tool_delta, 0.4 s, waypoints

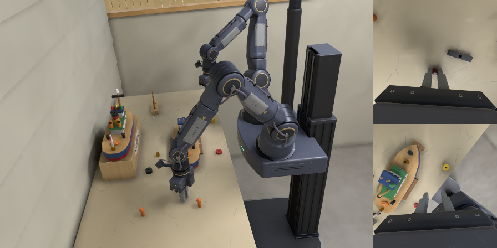R 62 718 1463, 0 100 0, 73 0 69, 32. L -83 900 962, 0 100 0, 45 0 90, 13. Base. Camera 914, -4 51 86, 100 8 0

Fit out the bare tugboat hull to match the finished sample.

R500500500 L522539427500500500487 B500500500
